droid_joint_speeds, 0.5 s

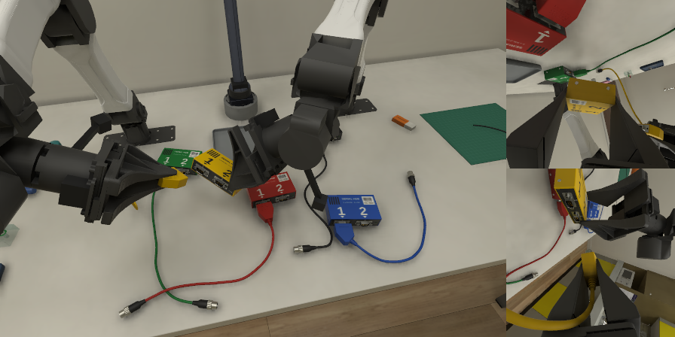R joints -2 20 84 69 28 -11, 406 -168 188, 10 88 -47, -28 48 83, 15. L joints 35 28 82 55 37 -98, 369 -50 109, -33 -74 -58, 72 -60 36, 60. Camera 706 -84 499, -67 11 -73, 19 98 -3

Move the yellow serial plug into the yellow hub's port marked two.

[0.17, 0.18, -0.15, -0.07, 0.04, 0.21, 0.93, -0.02, -0.04, -0.03, -0.21, -0.03, 0.00, 0.34]
